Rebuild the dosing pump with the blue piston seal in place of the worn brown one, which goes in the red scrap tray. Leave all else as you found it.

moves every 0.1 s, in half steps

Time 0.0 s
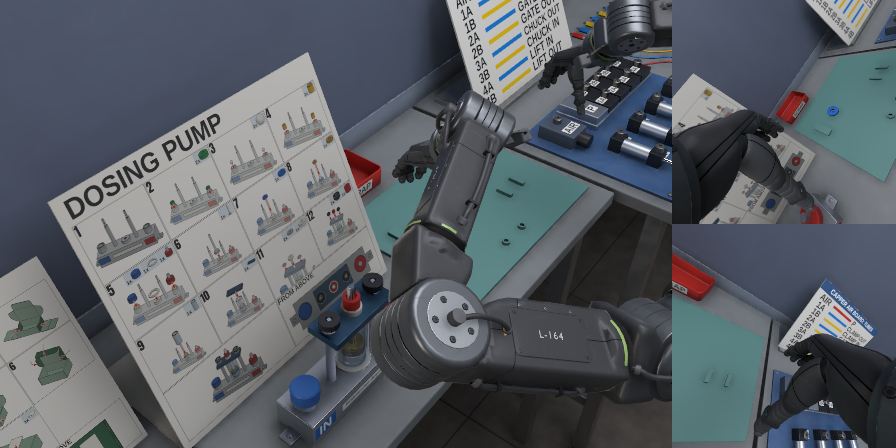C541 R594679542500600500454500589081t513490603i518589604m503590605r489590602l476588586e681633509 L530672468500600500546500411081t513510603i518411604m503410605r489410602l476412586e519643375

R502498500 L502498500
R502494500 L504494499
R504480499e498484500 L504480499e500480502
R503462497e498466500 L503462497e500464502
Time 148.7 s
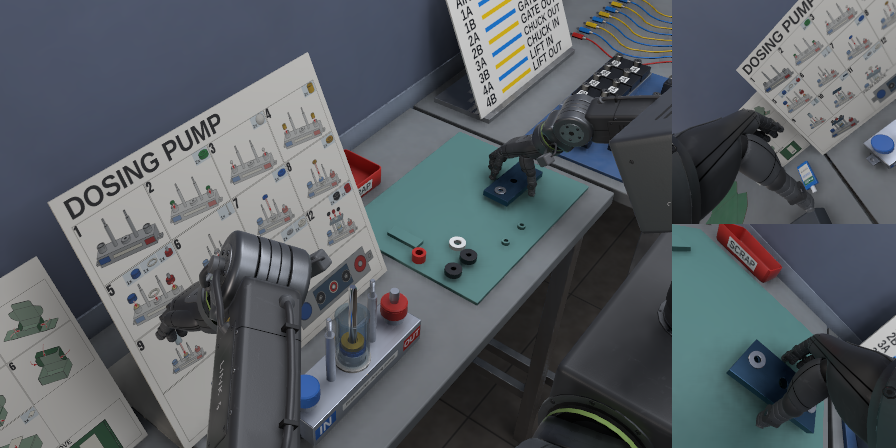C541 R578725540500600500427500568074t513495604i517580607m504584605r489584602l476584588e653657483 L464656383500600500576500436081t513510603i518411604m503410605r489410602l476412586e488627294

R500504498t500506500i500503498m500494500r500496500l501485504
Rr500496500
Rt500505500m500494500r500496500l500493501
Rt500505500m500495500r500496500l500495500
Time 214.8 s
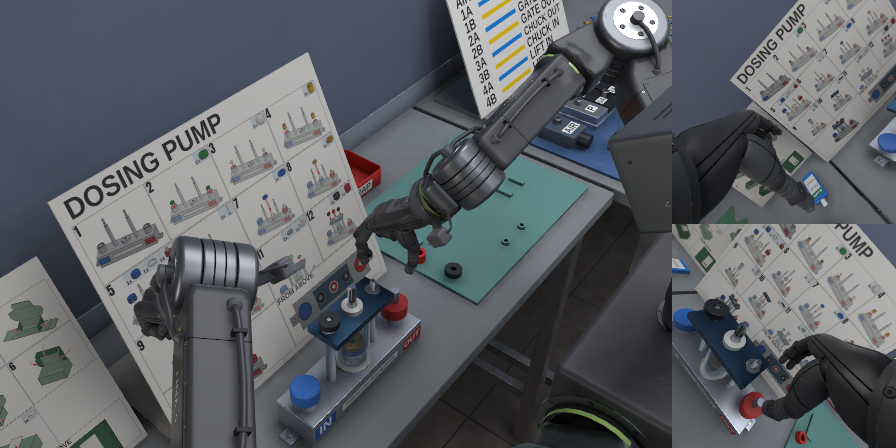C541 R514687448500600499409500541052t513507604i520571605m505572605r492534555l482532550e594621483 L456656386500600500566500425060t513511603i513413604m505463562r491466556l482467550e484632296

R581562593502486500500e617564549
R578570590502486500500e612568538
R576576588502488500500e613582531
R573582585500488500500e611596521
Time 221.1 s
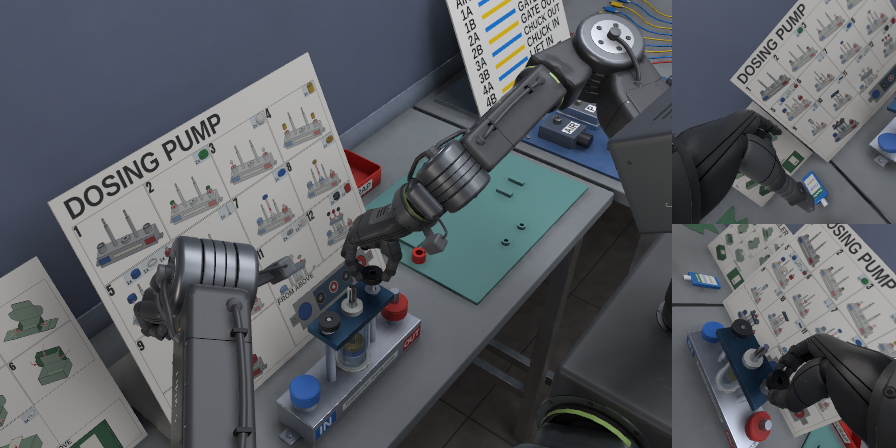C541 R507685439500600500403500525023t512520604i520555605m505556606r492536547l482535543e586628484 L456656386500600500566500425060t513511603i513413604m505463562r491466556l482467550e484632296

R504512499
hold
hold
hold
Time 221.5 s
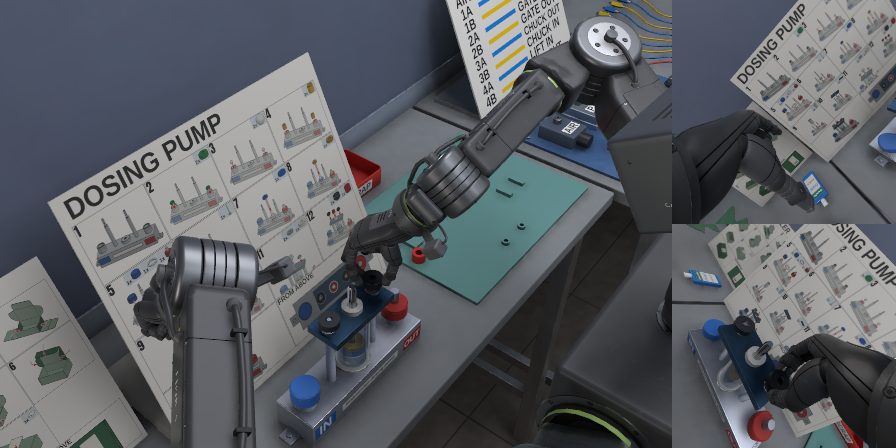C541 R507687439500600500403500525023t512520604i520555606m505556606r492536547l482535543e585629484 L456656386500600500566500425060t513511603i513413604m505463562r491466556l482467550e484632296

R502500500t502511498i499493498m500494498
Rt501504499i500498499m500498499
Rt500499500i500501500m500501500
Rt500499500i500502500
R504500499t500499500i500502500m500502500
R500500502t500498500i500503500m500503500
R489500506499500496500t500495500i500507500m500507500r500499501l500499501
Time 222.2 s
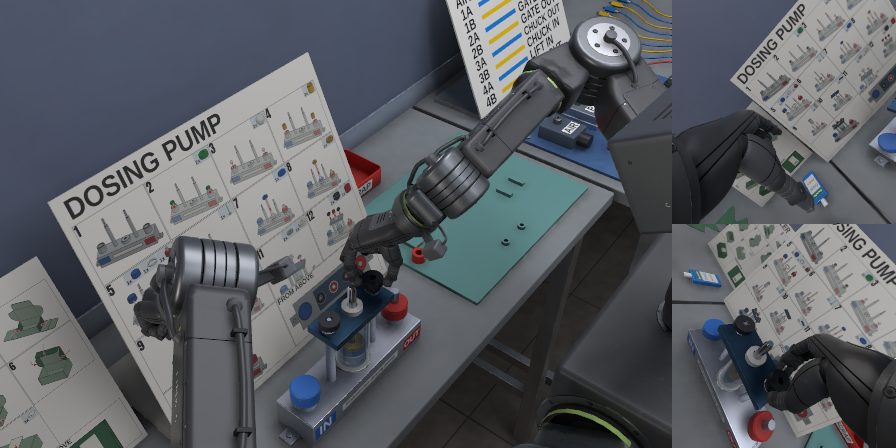C541 R507687439500600500403500525028t512518605i520558605m505558606r492536547l482535543e585629484 L456656386500600500566500425060t513511603i513413604m505463562r491466556l482467550e484632296

R475500509498500492500t500492500i500510500m500510500r500498503l500500502
R466500495498500492500t500493500i500508500m500507500r500499505l500498504
R463500479t500496500i500504500l500499502
R459500480r500500502l501498504
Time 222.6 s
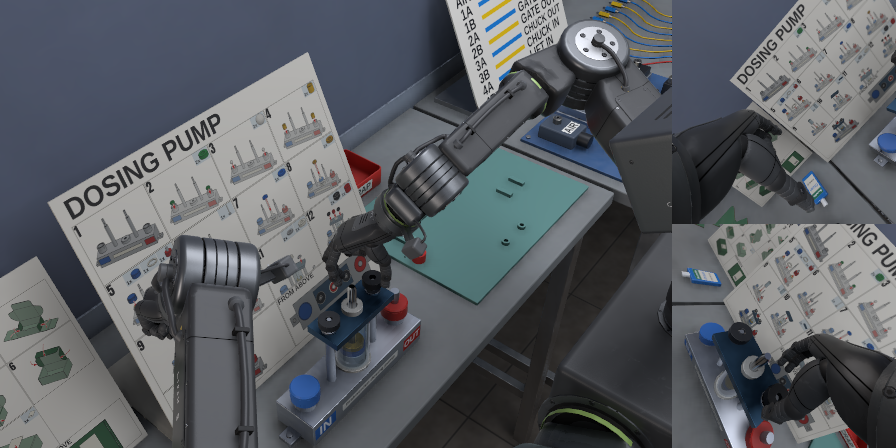C541 R501687438504600499403504525053t511501604i520567605m505567606r492534552l482534546e581629482 L456656386500600500566500425060t513511603i513413604m505463562r491466556l482467550e484632296

R456500493t503507500r500500502l501499503
R463500518t502511500l501499503e484504493
R478500539t499513500r500500502
R503498551t497511500m501500500r500500502l500500501
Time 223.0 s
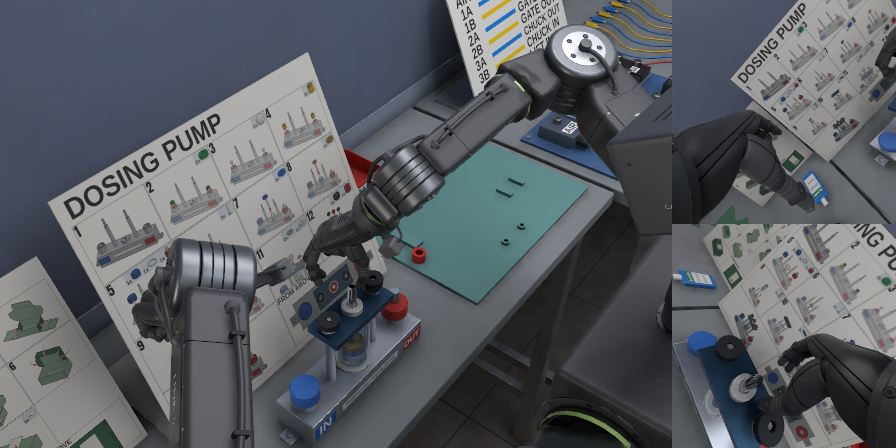C541 R495687441504600499403504525043t518511604i520567605m505567606r492534554l482532549e577630480 L456656385500600500566500425060t513511603i513413604m505463562r491466556l482467550e484632296

R525498550t494507500
R544500532t495502500
R549500508t496499500
R539498480t499497500
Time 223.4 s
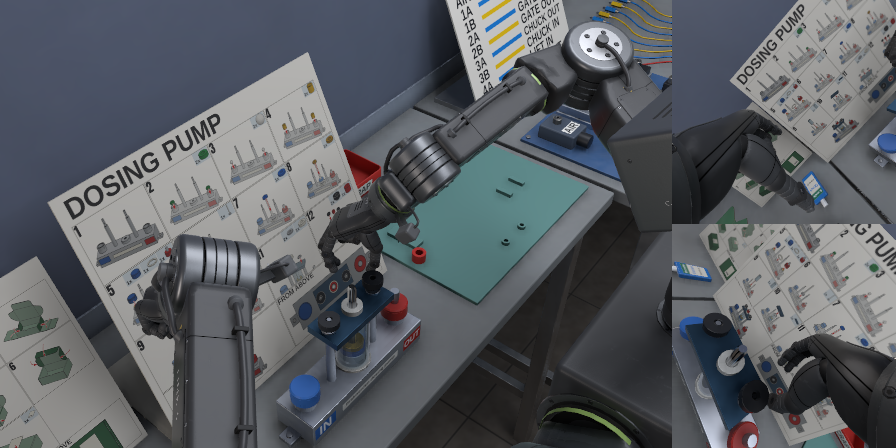C541 R502687446504600499403504525039t511516604i520567605m506567606r492534555l482532550e583630484 L456656386500600500566500425060t513511603i513413604m505463562r491466556l482467550e484632296

R522498461t501496500
R500500451
R481500451t507495501e458490474
R466500464t512500501e456494475
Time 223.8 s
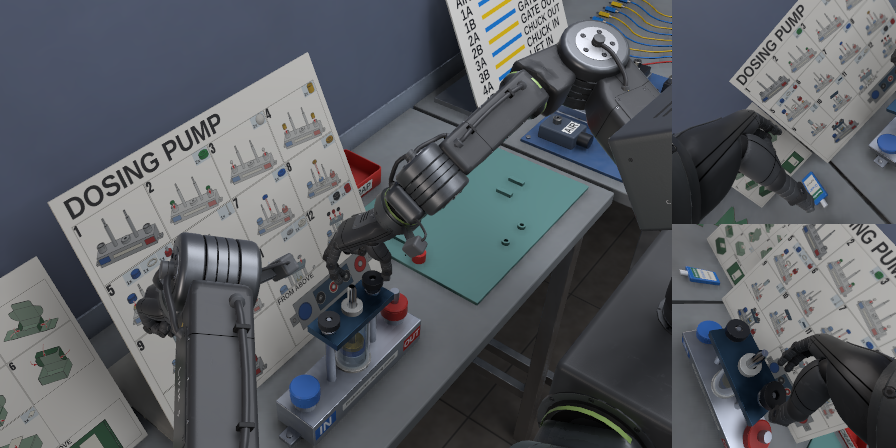C541 R502688439504600499403504524053t504501603i520567605m506567606r492534555l482532550e581629482 L457656386500600500566500425060t513511603i513413604m505463562r491466556l482467550e484632296

R456498485t515507502e463498479
R458500515t511513501
R471502539t504514500
R501502551t500510499
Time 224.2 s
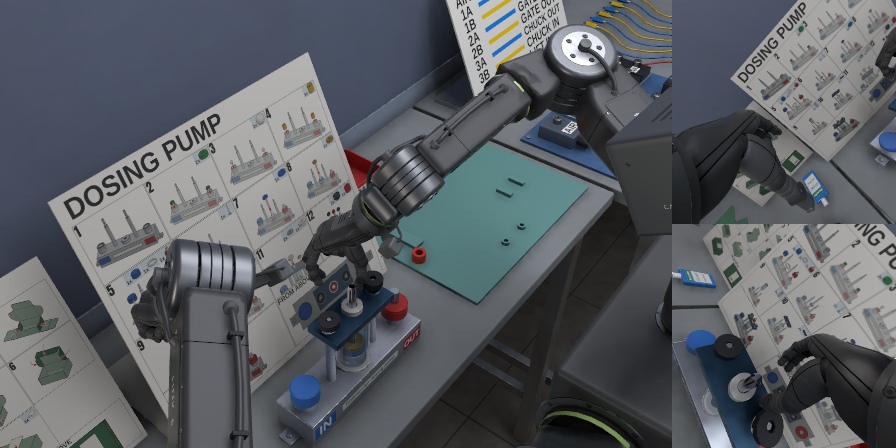C541 R495688441504600499403505525042t518513605i520567605m506567606r492534555l482532550e577630480 L455656385500600500566500425060t513511603i513413604m505463562r491466556l482467550e484632296

R526498546t497504500
R544498525t495499500
R548498504t494494501
R539500480t495491501
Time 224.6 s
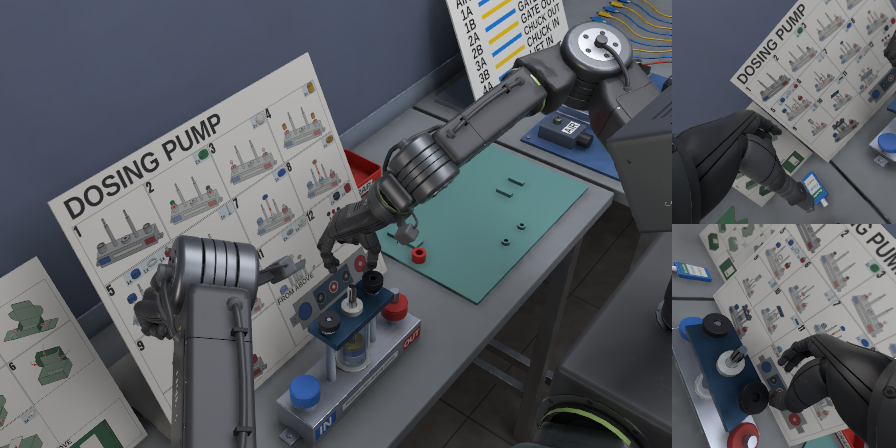C541 R501688446504600499403504525036t512518604i520567605m506567606r492534555l482532550e583631484 L456656386500600500566500425060t513511603i513413604m505463562r491466556l482467550e484632296

R525500462t498490501
R502500451t501490500
R483500450e458490474
R464500465t509498500
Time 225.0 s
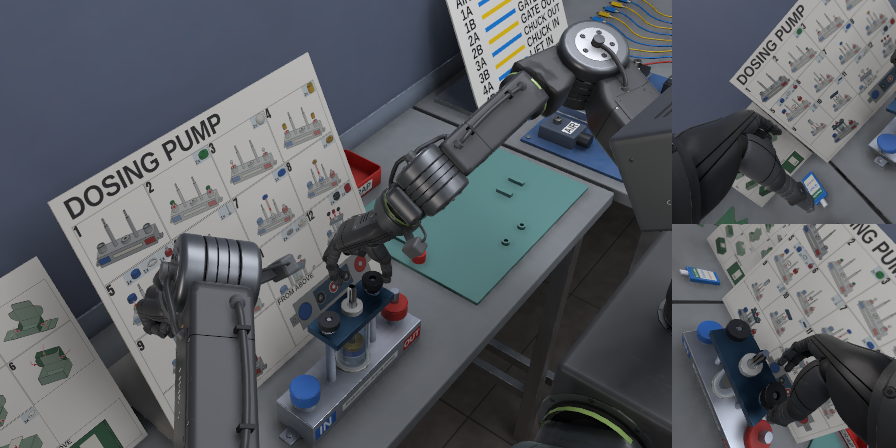C541 R502688439504600499403504525054t505501603i520567605m506567606r492534555l482532550e581630482 L457656386500600500566500425060t513511603i513413604m505463562r491466556l482467550e484632296

R456498485t511505501
R460498515t509511501
R473500538t503513500
R501500551t499513500
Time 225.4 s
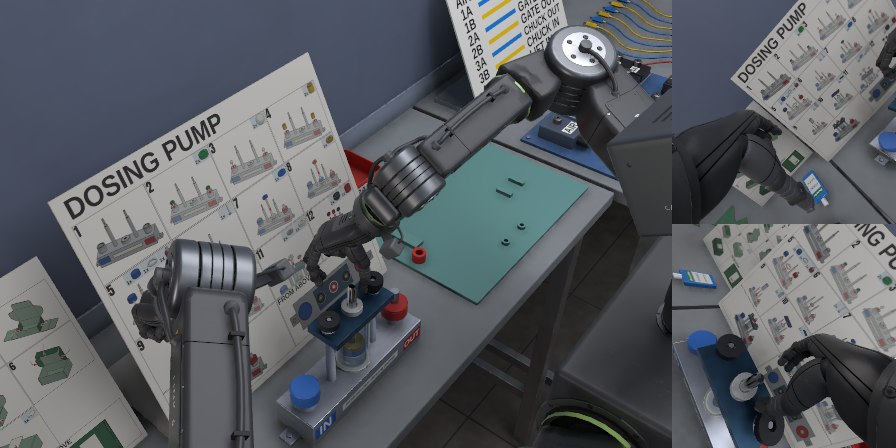C541 R496688440504600499403504525049t521505604i520567605m506567606r492534555l482532550e577630480 L456656385500600500566500425060t513511603i513413604m505463562r491466556l482467550e484632296

R525500550t495511499
R543502530t493506499
R549502508t492500500
R539500480t494496501e513492503
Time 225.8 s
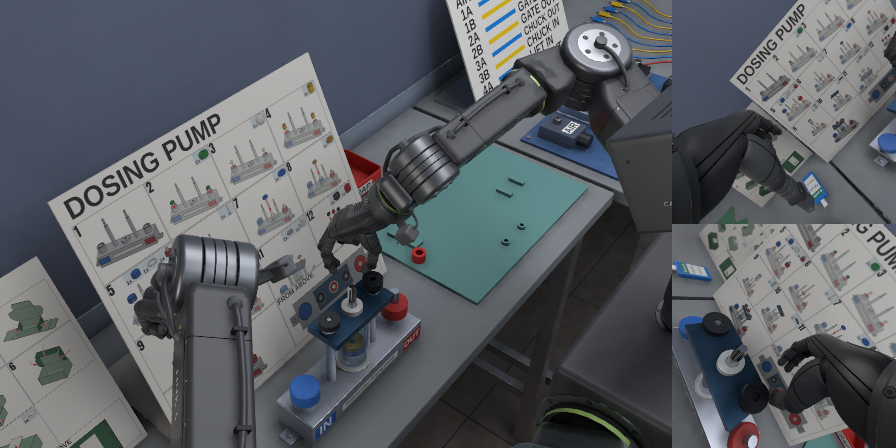C541 R500688446504600499403504525033t514521603i520567605m506567606r492534555l482532550e583631484 L456656386500600500566500425060t513511603i513413604m505463562r491466556l482467550e484632296

R524500460t496492501e494486493
R502498451t499491501
R481500449t504490501
R465498462t511493502
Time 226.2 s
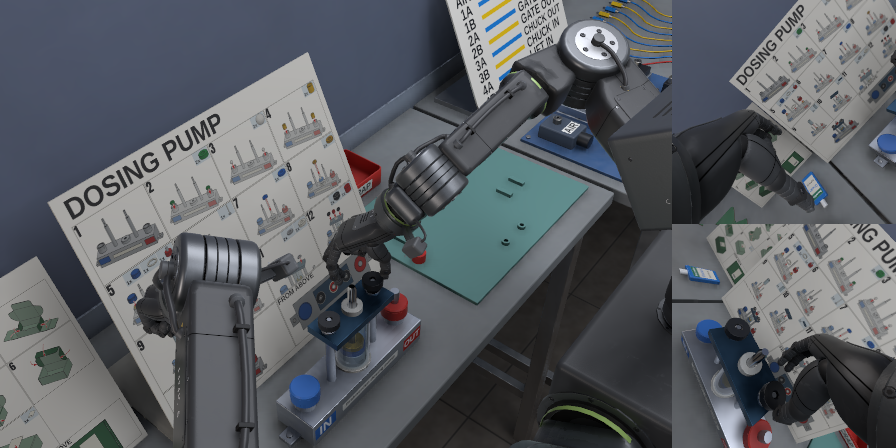C541 R502688440504600499403504524051t499503602i520567605m506567606r492534555l482532550e581629482 L457656386500600500566500425060t513511603i513413604m505463562r491466556l482467550e484632296

R455498483t516501502
R457498511t517510502
R469502537t509516501
R497502552t502516500
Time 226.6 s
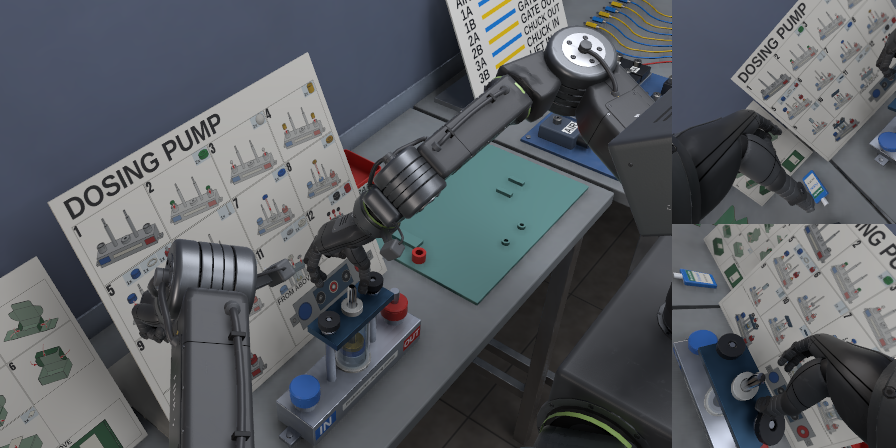C541 R495688440504600499403504525045t521509605i520567605m506567606r492534555l482532550e577630480 L455656385500600500566500425060t513511603i513413604m505463562r491466556l482467550e484632296

R523500552t498511499
R546498535t496506499
R554498515t494500500e543496518
R540500485t494496501e517490505
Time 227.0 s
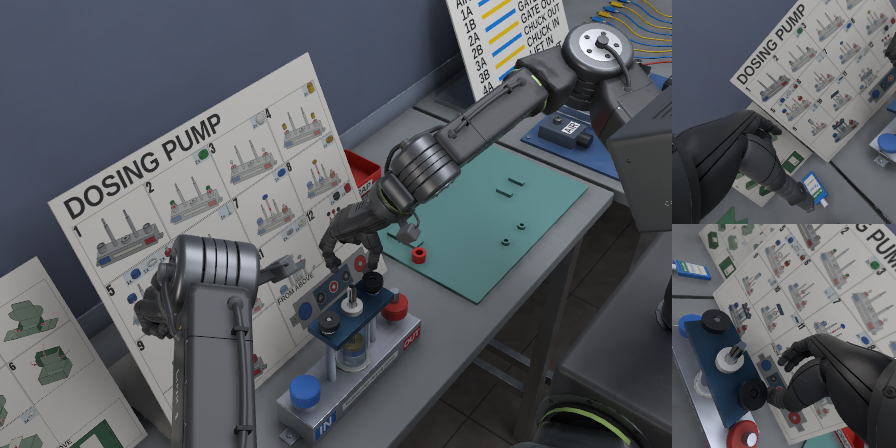C541 R502688447504600499403504525034t516520604i520567605m506567606r492534555l482532550e584631484 L456656386500600500566500425060t513511603i513413604m505463562r491466556l482467550e484632296

R518500459t496493501
R501498447501500504500t497493500
R496498444502500508500t502492500
R509496445t510494501
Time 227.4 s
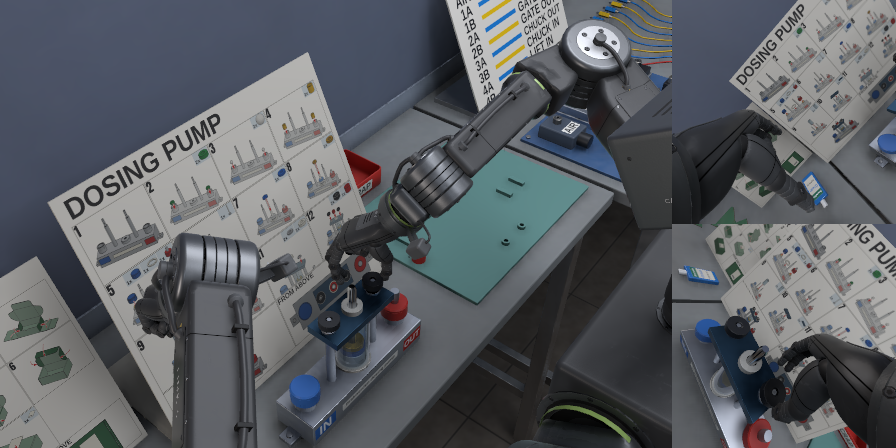C541 R503688440501600500403501525048t502506603i520567605m506567606r492534555l482532550e582629483 L456656386500600500566500425060t513511603i513413604m505463562r491466556l482467550e484632296

R526496449t514501502
R545498470t512505501
R554500497t502503501
R549500530t499502500
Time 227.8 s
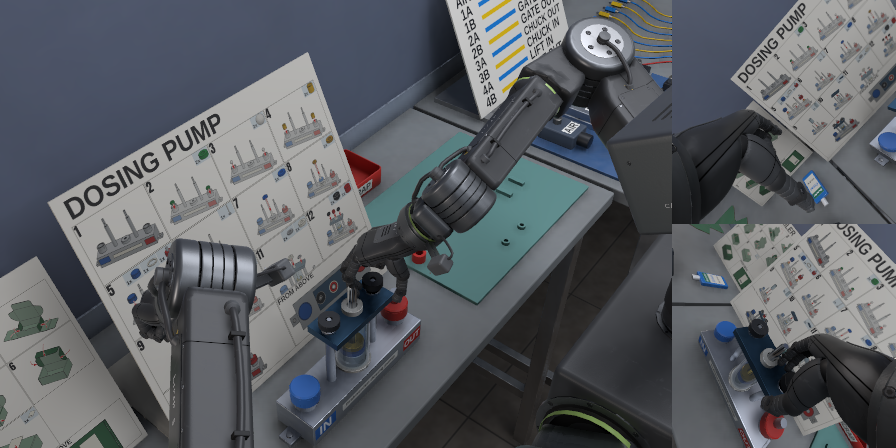C541 R509688435500600500403500525045t515510605i520567605m506569606r492534555l482532550e583629483 L456656385500600500566500425060t513511603i513413604m505463562r491466556l482467550e484632296

R534500552t497501500e554506523
R506500558m498495499e538506516
R482500551m498491499
R461498529i498493500m499495499
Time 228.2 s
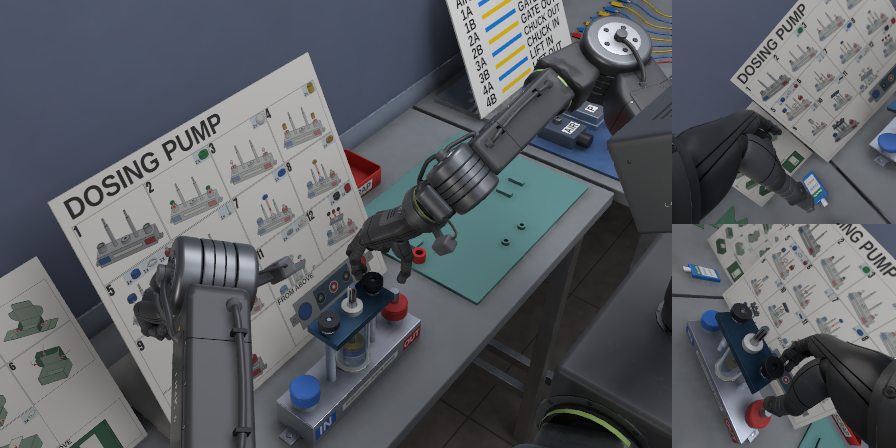C541 R510688443500600500403500525044t513511605i521568606m505567605r492534555l482532550e590630486 L456656386500600500566500425060t513511603i513413604m505463562r491466556l482467550e484632296

R450500505m500499500
R453500471i499499500
R471500449m500501500
R500498443i500501500m500501500
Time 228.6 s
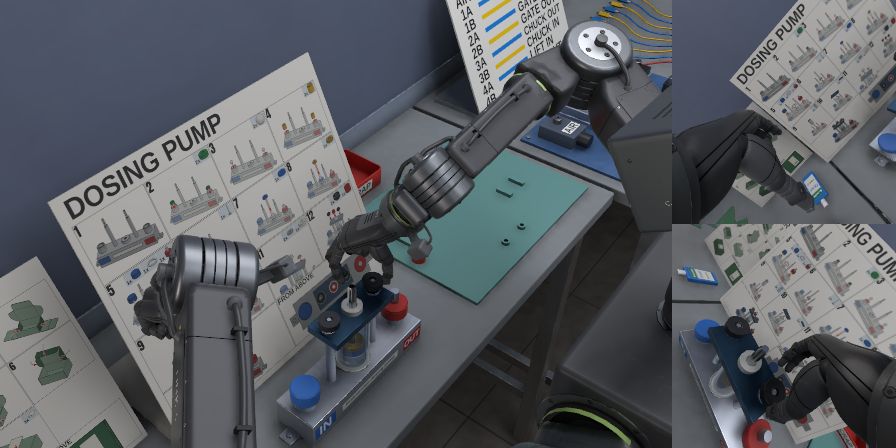C541 R503688441501600500403501525049t507505604i520566605m505566605r492534555l482532550e583630483 L456656386500600500566500425060t513511603i513413604m505463562r491466556l482467550e484632296

R526498449t507507501e487486488
R545498470t506508500
R556500496500498500500t501503500
R549498530500484500500
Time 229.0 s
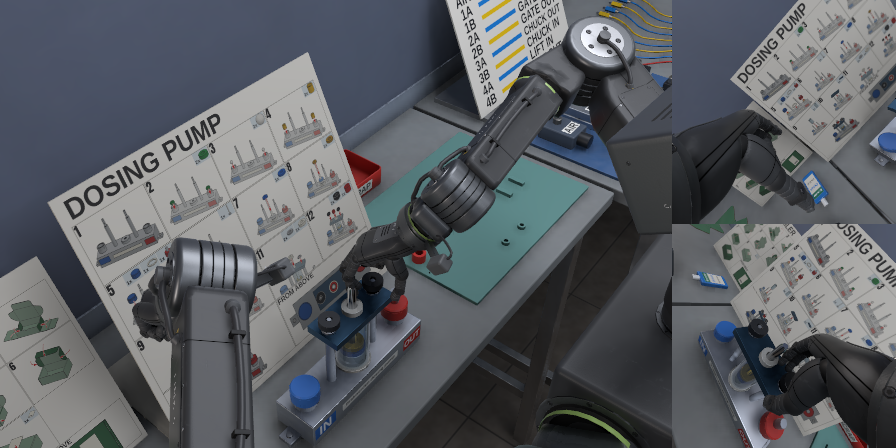C541 R509688435500600500403500524043t514512605i520568606m505569606r492534555l482532550e583628483 L456656385500600500566500425060t513511603i513413604m505463562r491466556l482467550e484632296

R532500553500470500500t499499500
R498500539500460500500m499495499
R474502514500456500500m499492499
R472500496500456500500i499494500m499494499
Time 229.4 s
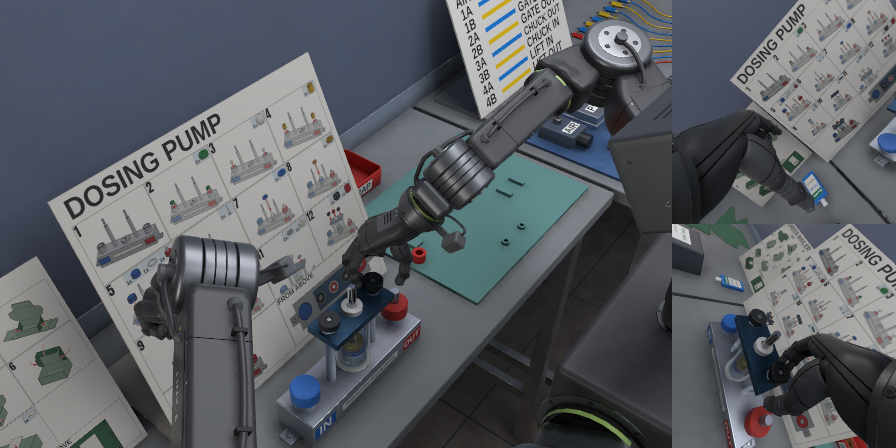C541 R509688440500600500400500501043t513512605i520568606m505567605r492534555l482532550e591631487 L456656386500600500566500425060t513511603i513413604m505463562r491466556l482467550e484632296

R480500492498458500500m500499500e494508501
R493498495498470502500i500499500
hold
Rm500501500
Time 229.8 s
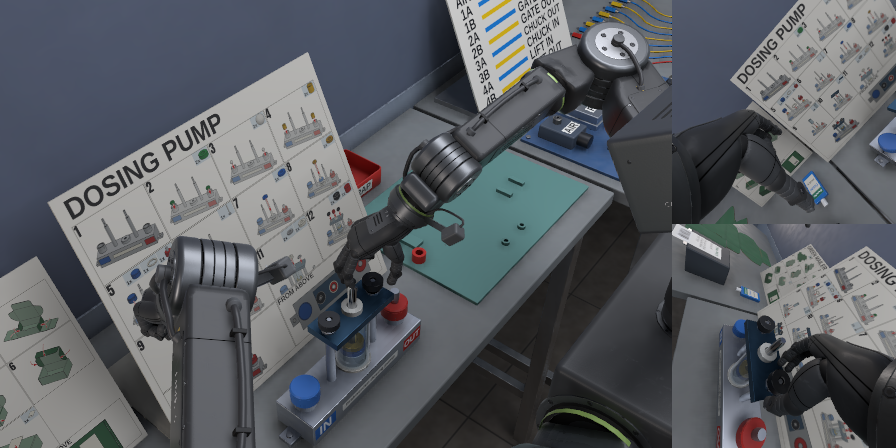C541 R507688439500600500401500485042t513512605i520567606m505566605r492534555l482532550e590632487 L456656386500600500566500425060t513511603i513413604m505463562r491466556l482467550e484632296

hold
hold
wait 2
R502500500502544498500
R500500500500582498500
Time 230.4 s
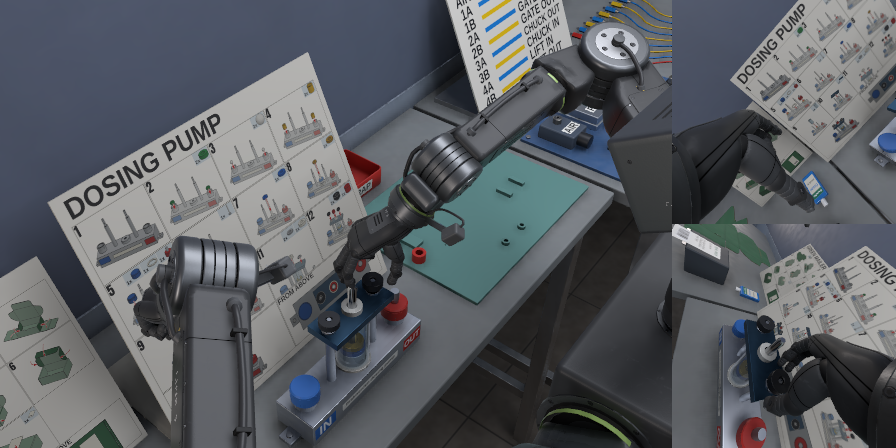C541 R507689439500600499401500490043t513512605i520567606m505567605r492534555l482532550e590632487 L456656386500600500566500425060t513511603i513413604m505463562r491466556l482467550e484632296

R489498504501578496500
R473496508499548494500
R467496497
R464498483
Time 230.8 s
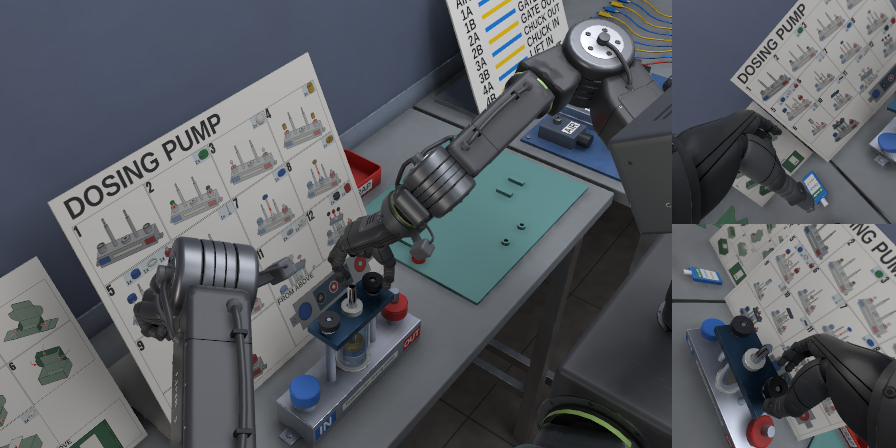C541 R504688440504600498403504525048t512507605i520567606m505567605r492534555l482532550e582629483 L456656385500600500566500425060t513511603i513413604m505463562r491466556l482467550e484632296

R459498482
R456498495t502510500
R463500518t500513500e484502491
R478500539t498514500
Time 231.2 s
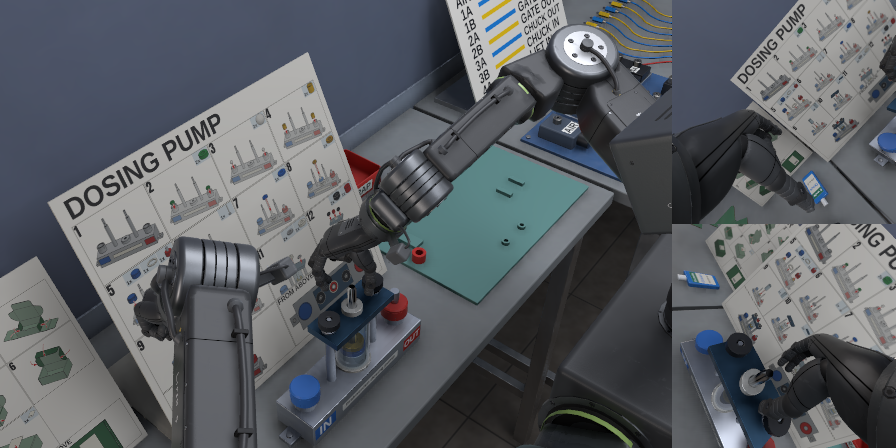C541 R497688438504600498403504525046t516508605i520567606m505567605r492534555l482532550e576630480 L456656385500600500566500425060t513511603i513413604m505463562r491466556l482467550e484632296

R503500551t496510499
R527498550t497504499
R546498533t499497500
R550498514t500494501
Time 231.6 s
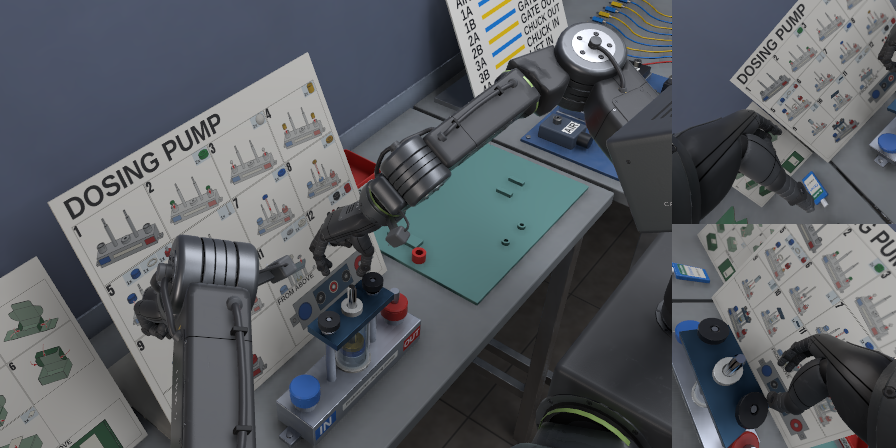C541 R499688446503600498403504525037t512517604i520567606m505567605r492534555l482532550e582630483 L456656386500600500566500425060t513511603i513413604m505463562r491466556l482467550e484632296

R538500486
R518500461t500497500
R501500449503500503500
R497498446502500508500
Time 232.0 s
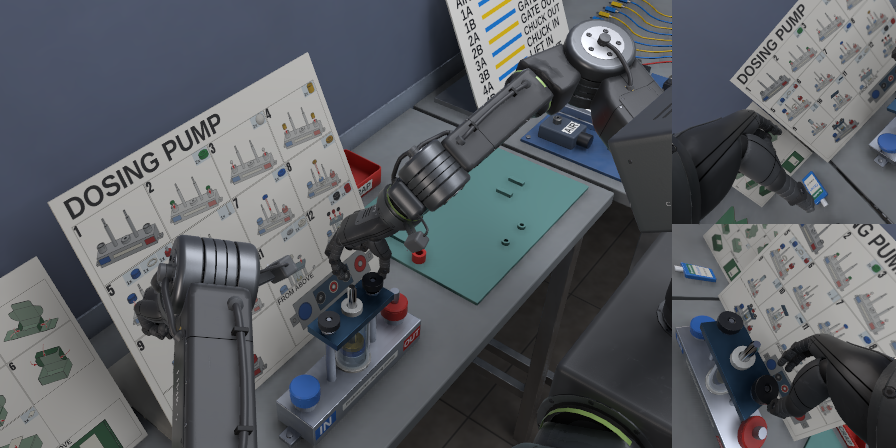C541 R503689442503600499403503525044t505510604i520567606m505567605r492534555l482532550e583630483 L456656386500600500566500425060t513511603i513413604m505463562r491466556l482467550e484632296

R509496447t509502501e481488486
R526496451501500504500t512507501e494486493
R545498472t509508500e513488501
R554500497t501502500e534496515
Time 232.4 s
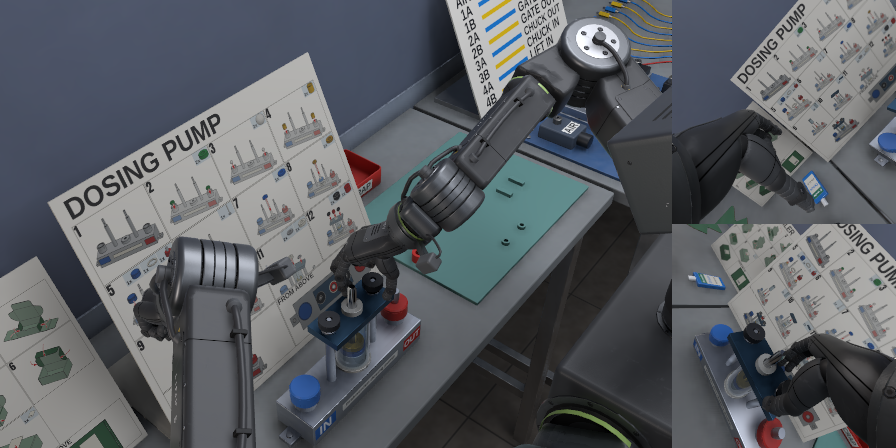C541 R506688434500600500403500525043t515512604i520567606m505567605r492534555l482532550e581628482 L456656385500600500566500425060t513511603i513413604m505463562r491466556l482467550e484632296

R549500528t498500500e550504524
R535500550e554510525
R506500558e539512520
R482500551m499491499e512512510
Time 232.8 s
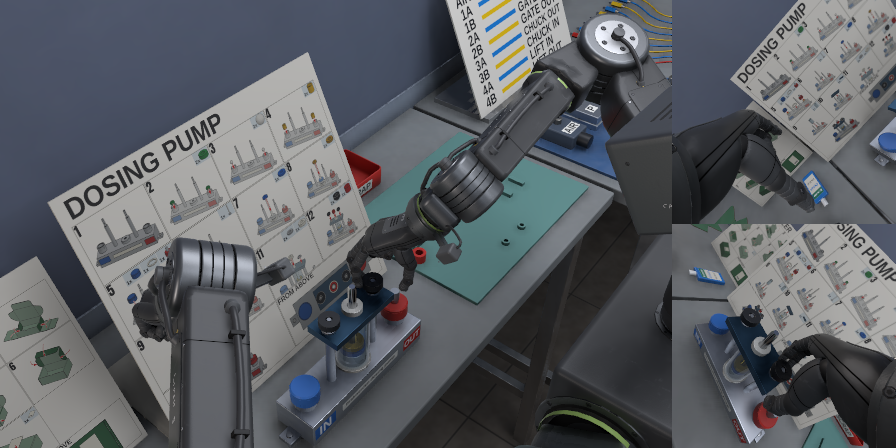C541 R511688440500600500403500525047t513512604i522573606m505570605r492534555l482532550e589629486 L456656385500600500566500425060t513511603i513413604m505463562r491466556l482467550e484632296

R462500531i498493500e483506497
R450500505m500499500
R455500471i500499500
R471498449i500501500
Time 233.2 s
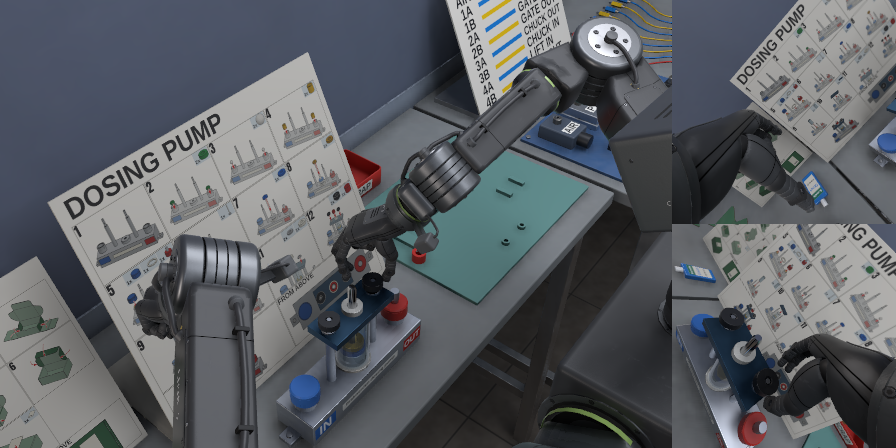C541 R504689443501600500403501525043t511510604i520566606m505566605r492534555l482532550e585629484 L456656386500600500566500425060t513511603i513413604m505463562r491466556l482467550e484632296

R500498443m500501500
R526498449
R545498470t506508500
R556498496t501503500e535492513
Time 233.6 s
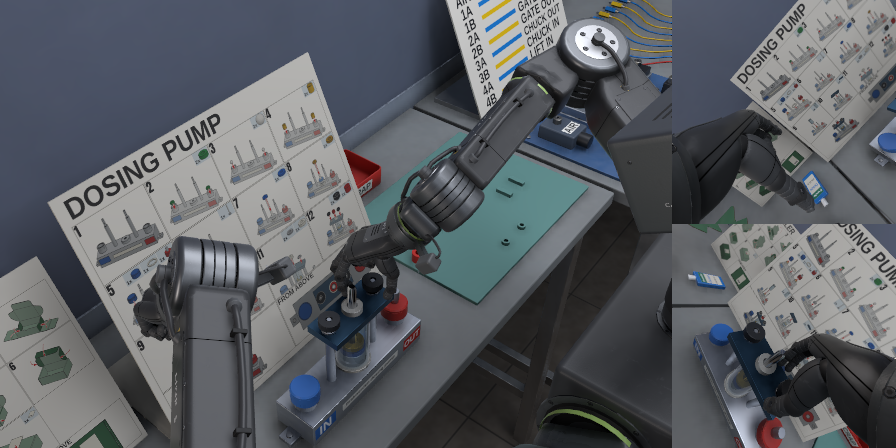C541 R506688434500600500403500525043t513511604i520567606m505567605r492534555l482532550e581628482 L456656385500600500566500425060t513511603i513413604m505463562r491466556l482467550e484632296

R551498528t500501500
R536498552t499499500
R506500558
R482500551m499491499
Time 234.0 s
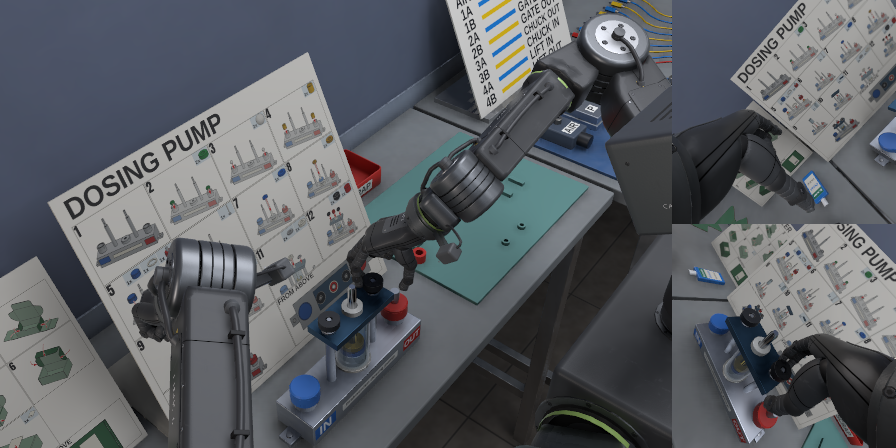C541 R511688440500600500403500525047t513512604i521573606m506570605r492534555l482532550e589629486 L456656385500600500566500425060t513511603i513413604m505463562r491466556l482467550e484632296

R462500531i498493500
R450500505m500499500
R455500471i500499499e448494476
R471500449e449488474
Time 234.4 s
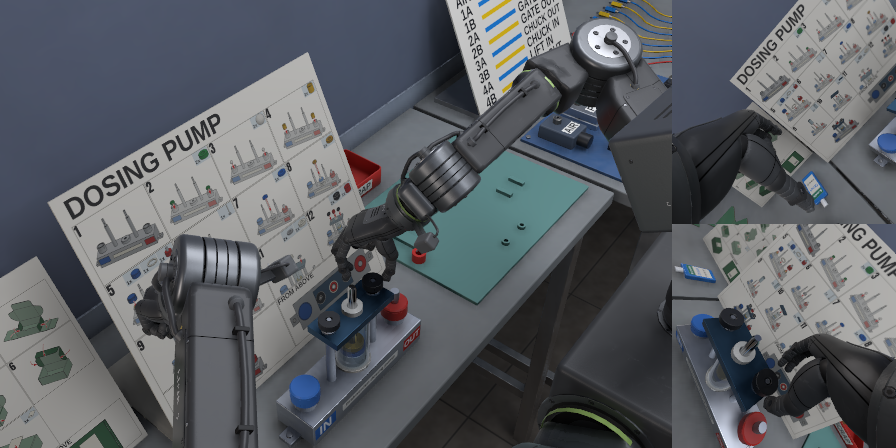C541 R504688443501600500403501525043t511510604i519566605m505566605r492534555l482532550e585630484 L456656386500600500566500425060t513511603i513413604m505463562r491466556l482467550e484632296

R500498443i500501500
R526498449t507507500
R545498472t506508500
R556498496500498500500t501502500
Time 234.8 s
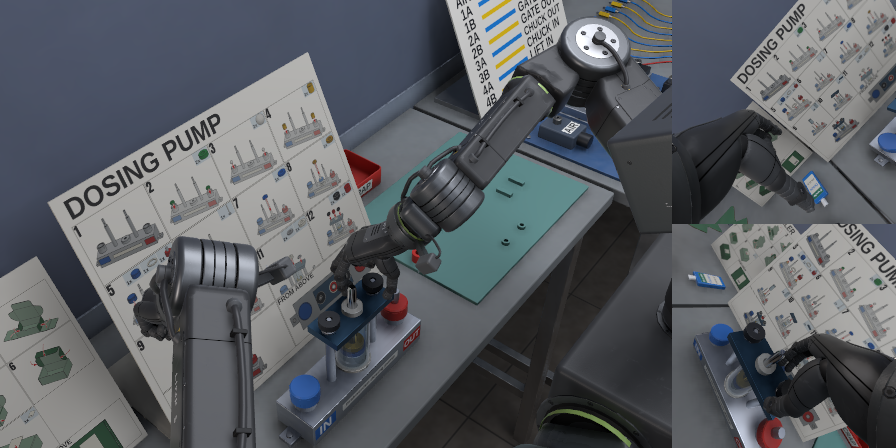C541 R506688434500600500403500525043t513512604i520567605m505567605r492534555l482532550e581628482 L456656385500600500566500425060t513511603i513413604m505463562r491466556l482467550e484632296

R549498530500484500500
R532500553500470500500
R498502539500460500500e544518523
R474502514500456500500m498492499e506512507
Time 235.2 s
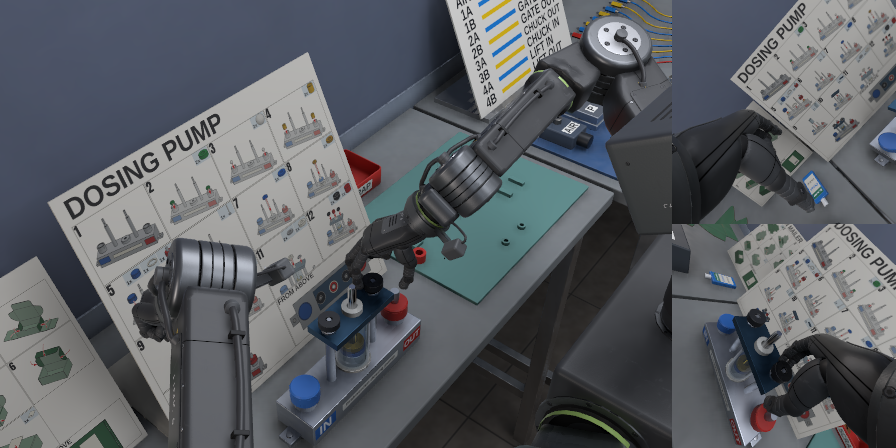C541 R511688440500600500401500511047t513512604i521572605m506571605r492534555l482532550e591630487 L456656385500600500566500425060t513511603i513413604m505463562r491466556l482467550e484632296

R471500496500456500500i499494499m499494499
R480498492500458500500i500496500m500499500
R493498495498470502500i500499500
hold
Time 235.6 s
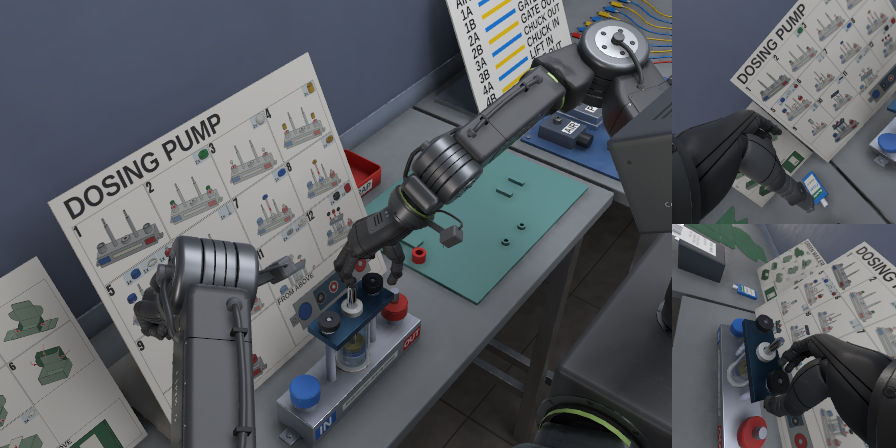C541 R507688439500600500401500489042t513512604i520566605m505566605r492534555l482532550e590632487 L456656386500600500566500425060t513511603i513413604m505463562r491466556l482467550e484632296

Ri500501500
R504498501500500500500
hold
hold
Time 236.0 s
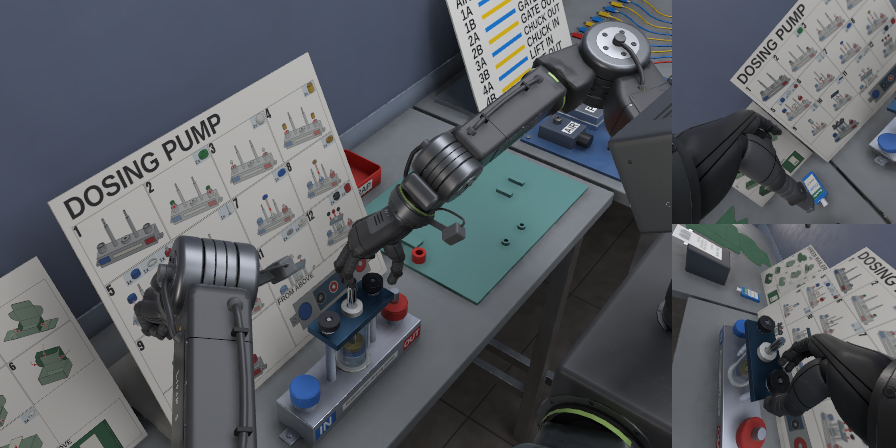C541 R507688439500600500401500485042t513512604i520567605m505567605r492534555l482532550e590632487 L456656386500600500566500425060t513511603i513413604m505463562r491466556l482467550e484632296

hold
R502500500
Rt500503500i500497500m500498500
R502504500t500505500i500495500m500495500
R502506500
